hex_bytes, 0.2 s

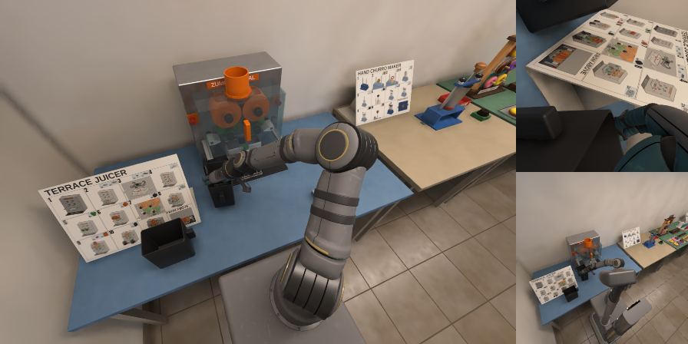R -149 631 480, -7 87 49, -98 2 -18, 81, tips 12 -11 103, 17 91 102, 4 89 105. Base. Camera 786, 0 77 64, 100 0 0

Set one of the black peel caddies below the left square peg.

7B786682F800800800181800800800800800800800800800800800800
